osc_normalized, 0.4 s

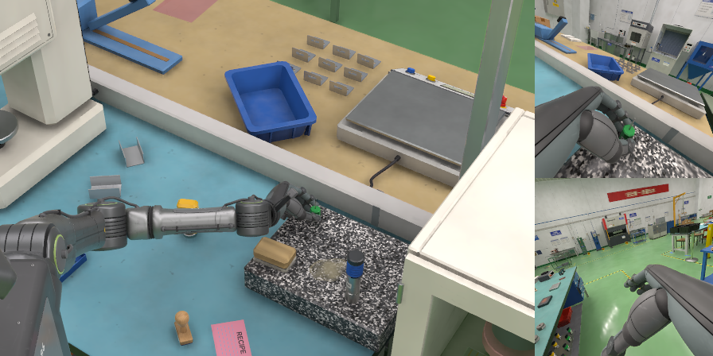R 597 -507 390, 76 11 -64, 25 -96 14, 114, tips 18 -13 147, 25 124 148, 5 125 149, -15 125 145, -33 123 122. L 596 780 100, 73 17 -66, 23 -97 -1, 20, tips 18 -34 148, 28 -72 149, 7 -72 148, -12 -50 68, -26 -49 62. Camera 475 -764 1629, 1 74 -68, 100 -1 -1

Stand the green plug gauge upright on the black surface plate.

[-0.001, -0.001, 0.000, 0.000, 0.000, 0.000, -1.00, 0.000, 0.000, 0.000, 0.000, 0.000, 0.000, 0.000, 0.000, 0.000, 0.000, 0.000, 0.000, 0.000, 0.000, 0.000, 0.001, -0.001, 0.000, 0.000, 0.000, 0.000, 0.90, 0.000, 0.000, 0.000, 0.000, 0.000, 0.000, 0.000, 0.000, 0.000, 0.000, 0.000, 0.000, 0.000, 0.000, 0.000]
